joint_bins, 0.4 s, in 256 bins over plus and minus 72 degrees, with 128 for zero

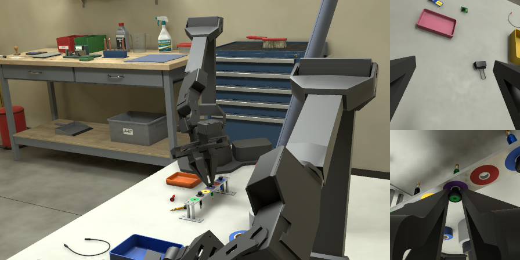R joints 67 -13 144 38 33 -71, 111 -174 61, -17 46 -87, -95 -32 1, 11. L joints -57 -23 135 56 82 85, 308 546 199, 64 -52 -57, -47 -85 24, 66. Camera 289 1048 551, -12 -95 -27, -99 14 -6

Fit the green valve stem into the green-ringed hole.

128 119 119 116 144 142 2 128 128 128 128 128 128 255
